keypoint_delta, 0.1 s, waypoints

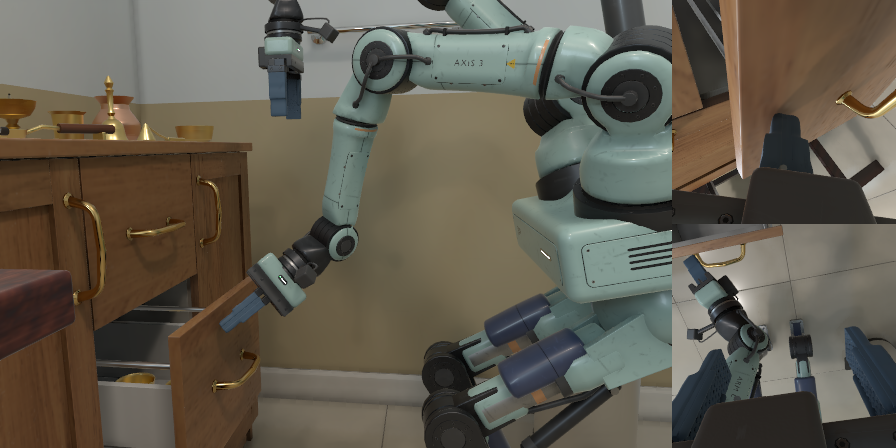R -89 -68 983, 0 100 0, 16 0 99, 94. L -177 274 803, -76 55 -34, 61 79 -10, 0. Camera 457, 0 14 99, 100 2 0

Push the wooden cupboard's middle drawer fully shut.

R500500500 L440500509500500501500500501
